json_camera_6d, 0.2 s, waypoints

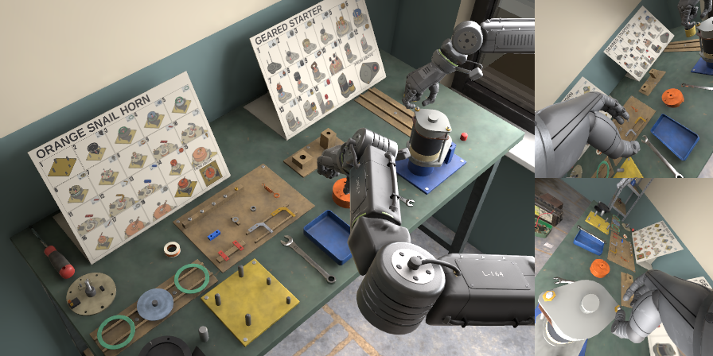R 372 -176 1462, 2 66 75, -96 21 -16, 9, tips 14 24 90, 14 55 92, 5 36 62, -8 34 55, -18 33 50. L 147 6 1193, 1 67 74, 44 66 -61, 37, tips 13 -14 105, 20 -64 105, 6 -64 106, -8 -34 55, -18 -32 50. Base. Camera 1164, -1 -67 -74
{"right": {"position": [0.372, -0.176, 1.462], "rotation": [0.265, 0.716, -0.646, -0.964, 0.213, -0.159], "gripper": 0.009, "thumb": [0.014, 0.024, 0.090], "index": [0.014, 0.055, 0.092], "middle": [0.005, 0.036, 0.062], "ring": [-0.008, 0.034, 0.055], "little": [-0.018, 0.033, 0.050]}, "left": {"position": [0.147, 0.006, 1.193], "rotation": [0.899, -0.331, 0.287, 0.438, 0.665, -0.605], "gripper": 0.037, "thumb": [0.013, -0.014, 0.105], "index": [0.020, -0.064, 0.105], "middle": [0.006, -0.064, 0.106], "ring": [-0.008, -0.034, 0.055], "little": [-0.018, -0.032, 0.050]}, "base": [0.000, 0.000, 0.000]}

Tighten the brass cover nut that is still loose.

{"right": {"position": [0.372, -0.173, 1.466], "rotation": [0.273, 0.719, -0.639, -0.962, 0.221, -0.162], "gripper": 0.007, "thumb": [0.014, 0.026, 0.090], "index": [0.014, 0.053, 0.091], "middle": [0.005, 0.036, 0.062], "ring": [-0.008, 0.034, 0.055], "little": [-0.018, 0.033, 0.050]}, "left": {"position": [0.146, 0.006, 1.194], "rotation": [0.899, -0.331, 0.287, 0.438, 0.665, -0.605], "gripper": 0.037, "thumb": [0.014, -0.015, 0.105], "index": [0.020, -0.064, 0.105], "middle": [0.006, -0.064, 0.106], "ring": [-0.008, -0.034, 0.055], "little": [-0.018, -0.032, 0.049]}, "base": [0.000, 0.000, 0.000]}
